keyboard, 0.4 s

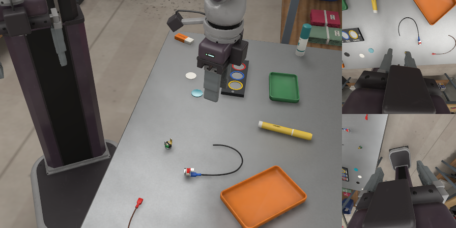R -240 382 540, 0 100 0, -94 0 -35, 94. L 90 480 592, 0 100 1, -49 1 -87, 36. Camera 646, 0 68 73, 100 0 0

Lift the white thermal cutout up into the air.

L> a36 f42 s49 q16
